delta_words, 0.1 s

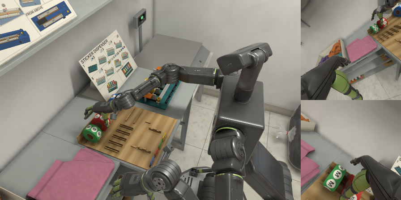R -269 896 812, -32 95 -1, -91 -31 28, 96, tips 15 -12 123, 24 104 125, 6 106 126, -10 40 66, -21 39 60. L -50 773 377, 1 100 0, 95 -1 -31, 96, tips 15 12 123, 21 -106 124, 4 -106 125, -13 -107 122, -28 -104 102. Base. Camera 1792, 0 68 73, 100 0 0

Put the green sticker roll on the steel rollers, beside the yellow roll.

R left 21 down 20 near 25 cw 7 tipleft 2t500500501i500502500m500500500l500500500 L right 0 tipaway 0 B500500500
